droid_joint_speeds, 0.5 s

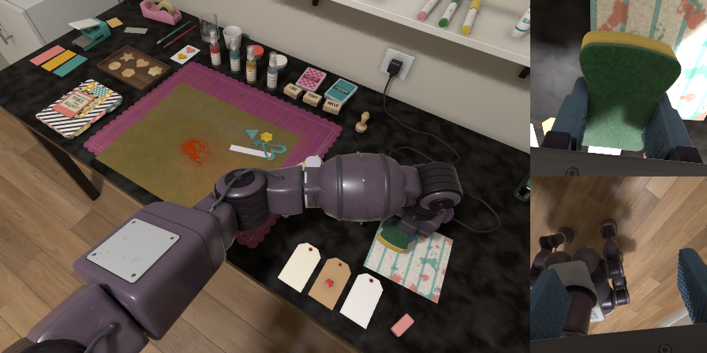R joints 57 120 8 130 -55 91 -127, 530 -306 304, 0 0 -100, 0 -100 0, 94. L joints 91 65 -32 67 69 -100 60, 850 417 79, 0 0 -100, 69 -72 0, 46. Torso joints 64. Camera 486 187 726, 12 54 -83, 98 -20 1

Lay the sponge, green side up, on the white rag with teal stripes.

[0.01, 0.00, 0.00, 0.00, 0.00, 0.01, 0.00, 0.00, 0.10, -0.21, -0.15, -0.28, -0.09, 0.18, -0.09, 0.54, -0.001]
